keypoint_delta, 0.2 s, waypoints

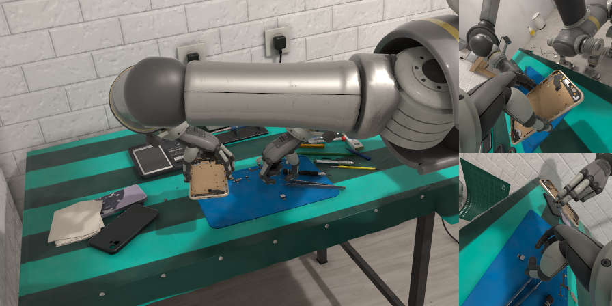R 53 599 924, 0 100 0, -97 0 -23, 10, tips 15 23 90, 15 56 91, 5 36 62, -8 33 55, -18 33 49. L -96 531 870, 0 100 1, -100 0 -10, 72, tips 11 4 104, 20 -80 105, 5 -82 106, -8 -36 47, -18 -35 42. Camera 636, -5 48 87, 100 10 0

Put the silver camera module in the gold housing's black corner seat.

R500500500505501500496501499t500500500i500500500m500500500r500500500l500500499 L500500500514500501485500498t502470499i499519501m501510500r500501501l500500500
